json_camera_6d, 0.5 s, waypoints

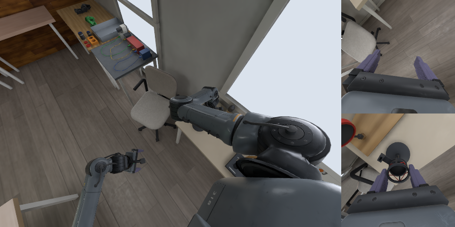R 256 26 958, 0 45 89, 14 88 -45, 57. L -189 281 752, 25 25 93, -10 97 -24, 94. Base. Camera 1046, 0 -45 -89
{"right": {"position": [0.256, 0.026, 0.958], "rotation": [0.989, -0.129, 0.067, 0.145, 0.883, -0.446], "gripper": 0.057}, "left": {"position": [-0.189, 0.281, 0.752], "rotation": [0.964, 0.032, -0.265, -0.097, 0.966, -0.238], "gripper": 0.094}, "base": [0.000, 0.000, 0.000]}

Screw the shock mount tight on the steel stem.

{"right": {"position": [0.255, 0.027, 0.958], "rotation": [0.992, 0.116, -0.055, -0.128, 0.888, -0.442], "gripper": 0.069}, "left": {"position": [-0.189, 0.281, 0.752], "rotation": [0.964, 0.032, -0.266, -0.097, 0.966, -0.238], "gripper": 0.094}, "base": [0.000, 0.000, 0.000]}
